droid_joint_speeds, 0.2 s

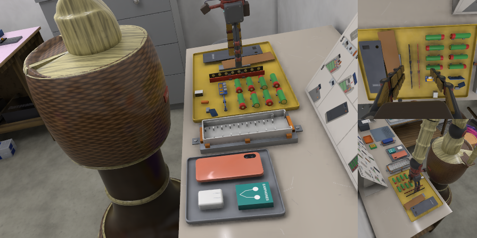R joints -19 18 32 115 1 15 14, 425 134 847, -1 0 -100, 8 -100 0, 77. Torso joints 255. Camera 435 -822 1314, -20 79 -58, 98 11 -19

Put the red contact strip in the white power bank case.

[0.00, 0.19, 0.15, -0.07, -0.09, -0.28, 0.09, 0.72, 0.000]
